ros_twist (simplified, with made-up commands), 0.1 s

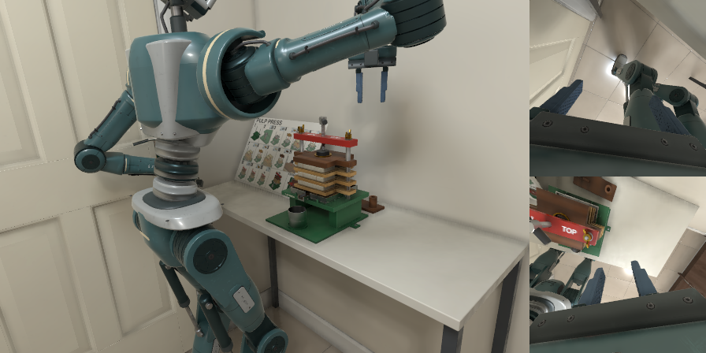R 393 -287 1152, -1 -1 -100, 51 -86 1, 44. L 119 270 716, -3 -11 -99, 29 -95 9, 110. Base. Camera -377 -803 1239, 59 75 -30, 77 -63 -7

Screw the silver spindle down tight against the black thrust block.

finished: true
